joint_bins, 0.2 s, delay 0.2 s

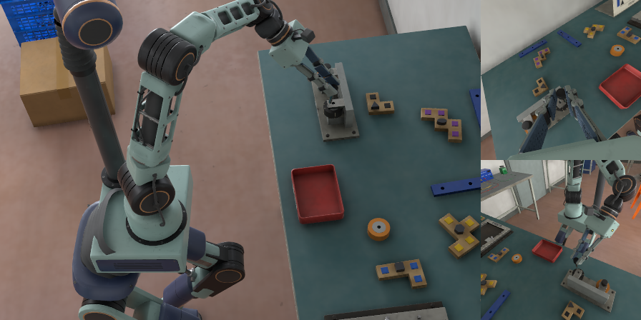R joints -27 14 31 107 -55 61 101, 457 303 990, 63 -17 -76, -27 -96 0, 21. Torso joints 222. Base. Camera 393 -1028 2455, -8 60 -80, 100 4 -7

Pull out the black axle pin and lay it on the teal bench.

147 128 129 122 164 127 90 0 128 128 128 128
